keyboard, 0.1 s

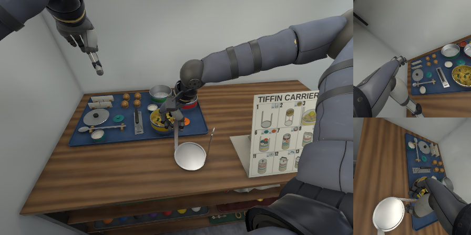R -4 407 367, 24 96 -11, -84 26 47, 26, tips 15 26 124, 24 67 125, 6 67 125, -10 40 66, -21 39 59. L -222 190 413, 0 100 0, 44 0 -90, 96, tips 15 36 107, 21 -129 108, 4 -130 109, -13 -130 106, -30 -124 85. Head -26 44. Camera 549, 0 70 72, 100 0 0

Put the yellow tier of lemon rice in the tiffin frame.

R> r13 w1
